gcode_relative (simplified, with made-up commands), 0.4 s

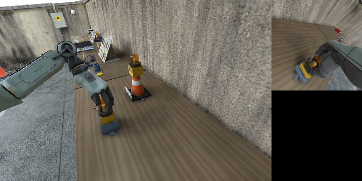R 629 237 146, 1 1 -100, 61 -79 -1, 47, tips 19 21 149, 31 86 150, 8 87 150, -13 52 67. Base. Camera 699 -262 503, 14 83 -53, 97 -22 -9

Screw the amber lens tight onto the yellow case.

G91 G1 X-0.2 Y0.2 Z0.2 A-0.1 B0.1 C-21.9 S31.5
M100 (thumb) 2.0 0.3 0.2
